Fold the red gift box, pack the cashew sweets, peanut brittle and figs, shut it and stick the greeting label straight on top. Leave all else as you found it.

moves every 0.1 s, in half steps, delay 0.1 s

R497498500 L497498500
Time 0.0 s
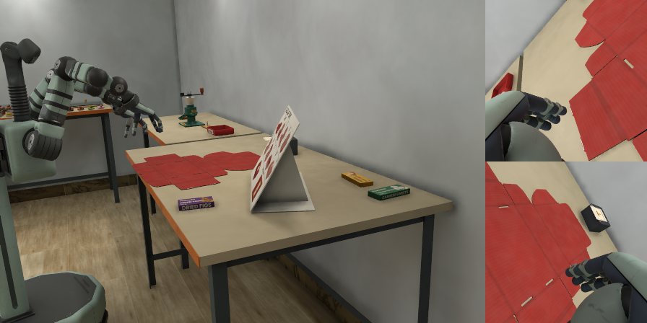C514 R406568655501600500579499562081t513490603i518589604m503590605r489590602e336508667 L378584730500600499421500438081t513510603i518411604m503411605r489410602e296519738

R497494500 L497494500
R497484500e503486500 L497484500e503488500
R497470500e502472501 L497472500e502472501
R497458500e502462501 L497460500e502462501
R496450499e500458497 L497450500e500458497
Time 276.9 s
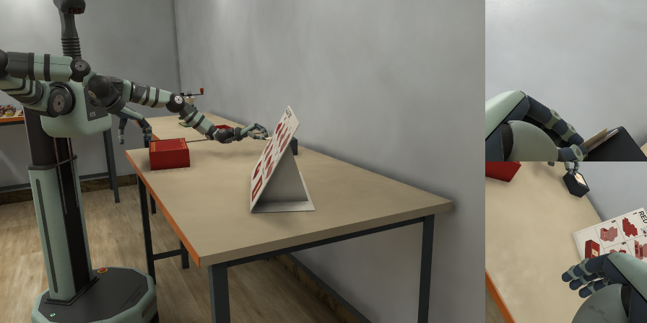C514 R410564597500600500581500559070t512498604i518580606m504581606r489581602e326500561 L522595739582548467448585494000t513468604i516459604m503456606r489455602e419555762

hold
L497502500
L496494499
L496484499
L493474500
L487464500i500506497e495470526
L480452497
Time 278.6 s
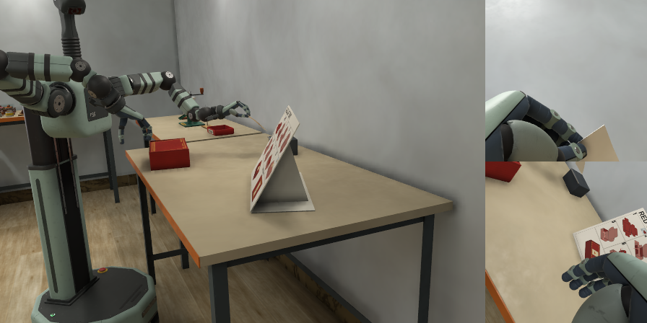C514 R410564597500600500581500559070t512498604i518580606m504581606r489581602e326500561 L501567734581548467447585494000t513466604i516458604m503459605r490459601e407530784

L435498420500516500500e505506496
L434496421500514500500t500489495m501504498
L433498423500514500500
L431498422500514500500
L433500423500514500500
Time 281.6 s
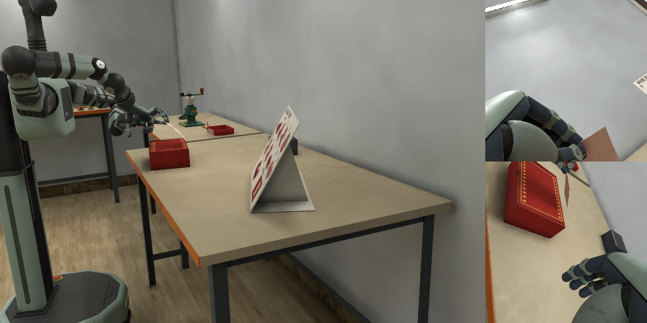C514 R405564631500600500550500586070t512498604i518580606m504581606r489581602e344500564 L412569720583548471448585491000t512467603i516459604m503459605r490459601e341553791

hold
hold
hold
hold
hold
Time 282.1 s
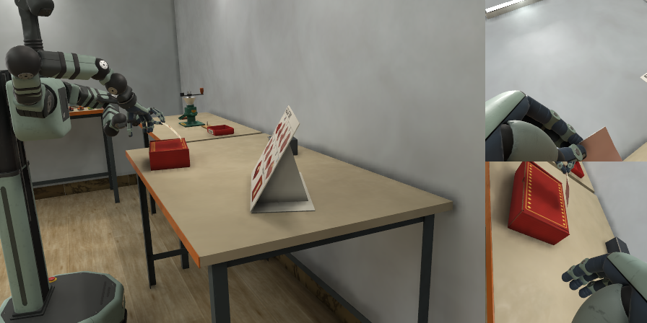C514 R405564633500600500547500588070t512498604i518580606m504581606r489581602e345500564 L409569723583548474448584489000t512467603i516459604m504458605r490459601e334553791

hold
hold
hold
hold
hold
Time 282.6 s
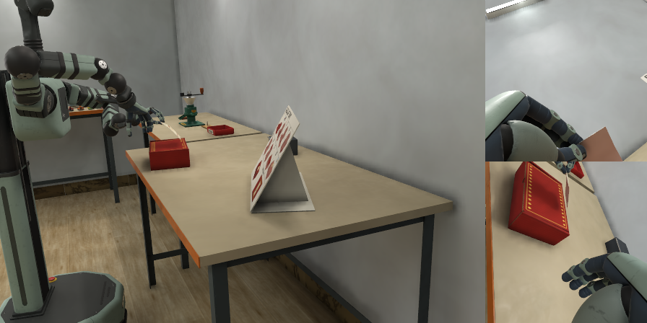C514 R405564633500600500547500588070t512498604i518580606m504581606r489581602e345500564 L409569723584548474448585489000t512467603i516459604m504458605r490459601e334553791

R513498540500492500500t500503500i500498500m500497500r500497500e540484527 L500522490500498500500e505532486
R528500580499486502500t500507500i500495500m500494500r500493500e572464561 L504546481501496498500e502562474
R535504601498484503500t500510500i500492500m500491500r500490500e582458581 L506548489e493560480
R531502603499482502500t500511500i500490500m500490500r500489500e574468585 L498536499e483540490
R527500602500482500500t500511500i500490500m500489500r500489500e568472590 L484530498e479534495
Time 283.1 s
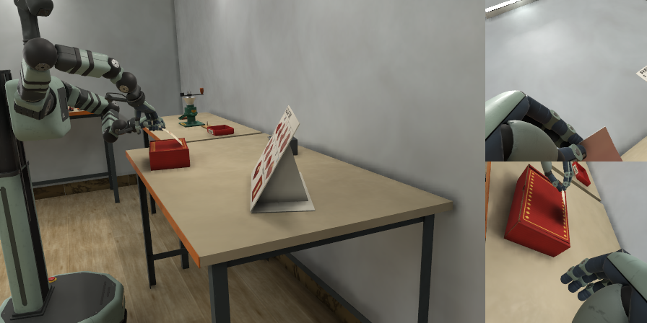C514 R410565647499600499540501592059t512504604i518575606m504575606r489574602e357494575 L410576720584548476448585489000t512467603i516459604m504458605r490459601e334563787

R525502598500482500500t500511500i500490500m500489500r500489500e563480594 L476530495e475534494
R523506597500484503500t500510500i500489500m500489500r500495500 L476532495e472536494
R525508598500484503500t500501500i500498500m500499500r500496500 L478534496e472534494
R525510598499482502500t501506499i500495499m500497499r500496500 L482534497e473530493
R522512598499482502500t500501500m500497500r500497500 L487532498e476526492
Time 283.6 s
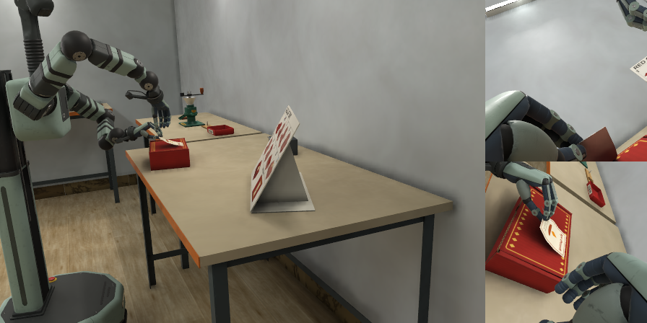C514 R417566675497600498524503597030t512518605i518561606m504561606r489562602e374490600 L405585720584548476448585489000t512467603i516459604m504458605r490459601e327572786

R518514597500484500500t500499500i500498500m500499500r500498500 L491526498e480522493
R515516598500484500500t500504500i500497500m500498500 L496520499e486516495
R513520597500482503500t500501500i500500501 L497510498t501489496m500504498
R510526597500482503500t500502500i500499500
R507534595499484502500
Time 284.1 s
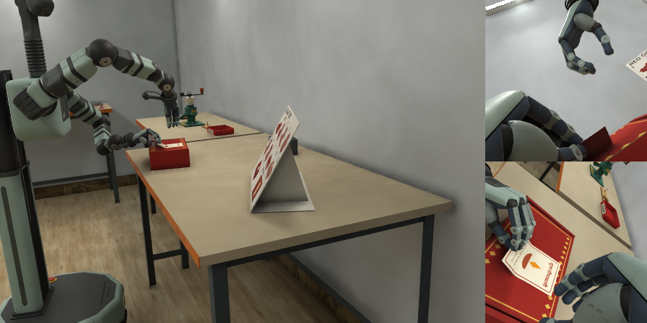C514 R423571705495600495505505600024t513521604i518558606m504558605r489558602e384500632 L404592720585548476449585488000t512467604i516459603m504458605r489458601e322577784

R503544587500484500500
R499560572500484500500
R496572552499484502500
R495568526
R498554506
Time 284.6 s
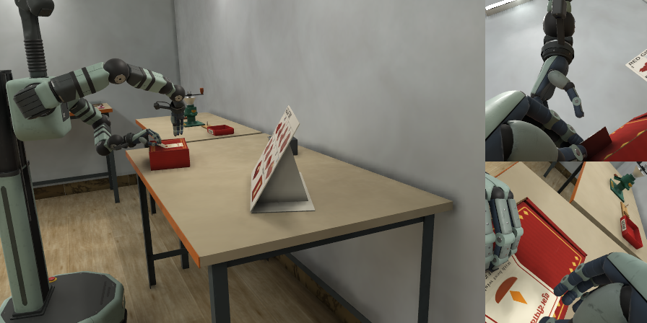C514 R423585724494600493490506599024t513521604i518557605m504558605r489558602e386514651 L404592720584548476449585488000t512467604i516459603m504458605r489458601e322577784

R498538496501500498500 L500500497
R498526496
R498514496
Rm499501501
Rm499502502
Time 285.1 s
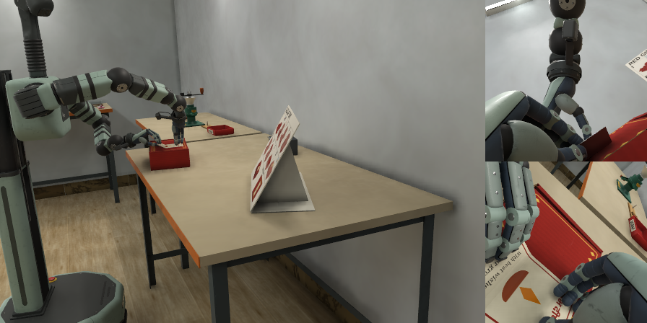C514 R423594726495600494489505599022t513521604i518556605m504556604r489558602e386520653 L403592720585548476449585489000t512468604i516459603m504458605r489458601e322577784

Ri500502500
Rm499503502
R500512493i500503501
Rm499504503 Li501508497r501502499
hold
Rm500505503
Ri500503501 Lt500494498i499504498m500502499r500501500
Rm500506503 Lt499500500i498500500m500499500r499500500
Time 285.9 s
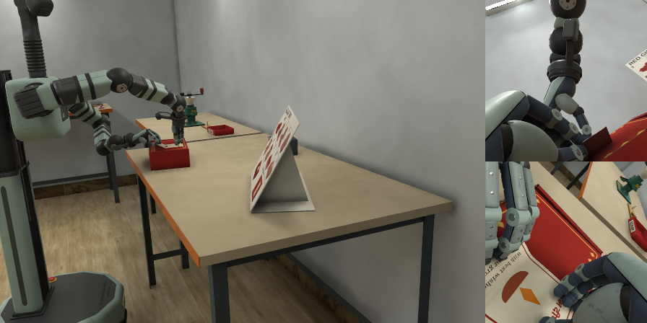C514 R423594726495600495489505599022t513521604i518557605m503556604r489558602e386520653 L403592720585548476449585488000t513468604i519460604m504458605r490458601e322577784

Li498499500r499499500
Rm499507503 Lt500501500i499499500m500499500
Ri500503500 Li500498500m500499500r500498500
Lt500501500m500498500
Ri500504500m499507504 Lt501505500i500494500m500495500r500494500
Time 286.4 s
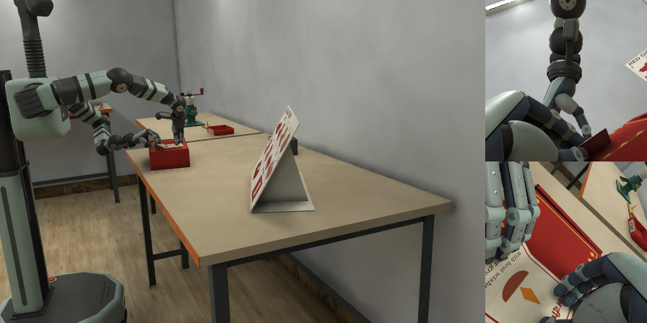C514 R423593726495600495489505599023t513521604i518557605m503556604r489558602e386520653 L403592720584548476449585489000t512469604i517458604m504457605r489456601e322577784

Rm499508504 Lt501508500i500492501m500491500r500492500
Lt501509500i500492501m500492500r500492501
Ri500501501 Lt501507500i501494501
Ri500500501m499509504 Lt501506500
Lr500499500
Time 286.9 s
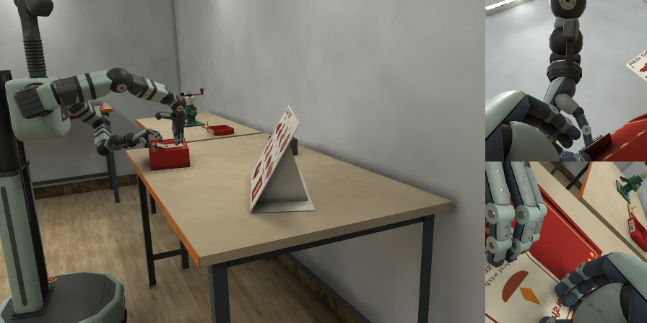C514 R423593726495600495489505599024t513521604i518560606m503556605r489558602e386520653 L404592720585548476449585488015t512476604i517448605m504448605r489447602e322577784

Ri500499500m499510504 Lt502505501i500499500
hold
Ri500498499
Rm499511504
Lt501505502
Rm499512504 L488500496
L473496493
L455494497e468508506
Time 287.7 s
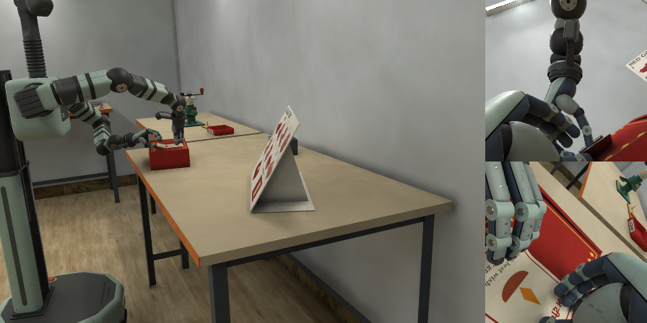C514 R423593726495600495489505599023t513521604i518558605m503556605r489558602e386520653 L403591719584548476449585488017t513477605i518447605m504447605r489447602e322577784

L440492508e452504514
Rm499512503 L442490522504504505500t500502500
L462488534511512516500
R498506496m500512503 L482484541517516525500t499497499
R496490495m500512504 L486484542518516526500t499495499
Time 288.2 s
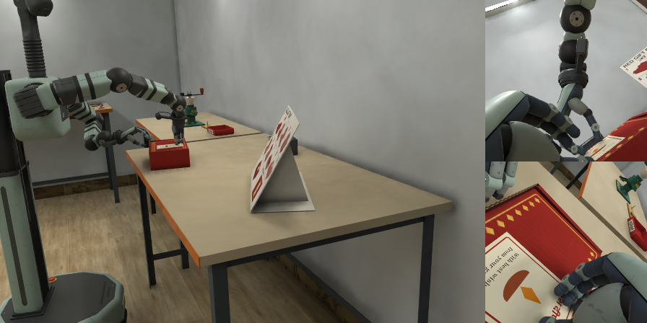C514 R423593726495600495489505599024t513521604i518558605m503557605r489558602e386520653 L390589723581553475444582494021t513481605i518447605m504447605r489447602e311572791

R480482493 L485480541518516526500t499494499
R450486488 L484476538518518526500
R445500484m500496499 L483474537517518525500
R466518489m500491498 L484474535518518526500
R489524494m500490497 L487474535518518526500
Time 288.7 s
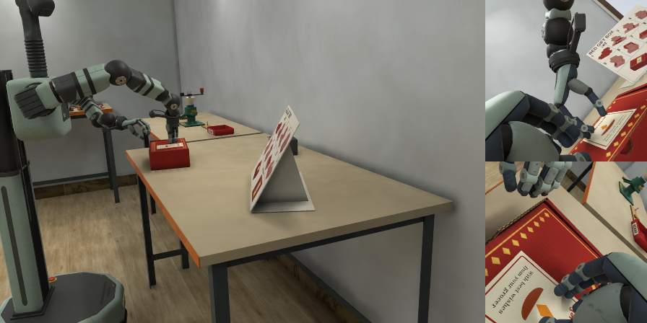C514 R416592724495600493490506599029t513521604i518558605m503568608r489558602e386513649 L386585735561575474426566517015t512475604i518447605m504447605r489447602e295544803

R500518497 L490474537519516529500
R499506494m500494499 L491474536519516529500
R499488492m500495499 L491472533519516529500
R481480489499500502500m500496500e500484487 L490470530519516529500
R448482486m500499500e499472474 L491468528519518529500
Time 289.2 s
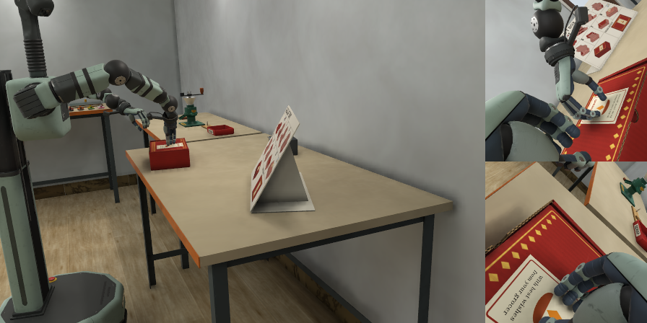C514 R415593724494600494489506599024t513521604i518558605m503557605r489558602e386513648 L382577745536591481418541539015t512475604i518447605m504447605r489447602e286534803

R442500487m500501501 L491466528519518529500
R468522493 L491464528520516527500
R490526497 L495464526518516526500
R500516497 L498462523517516527500
R501494496m500502501 L497470515515514521500
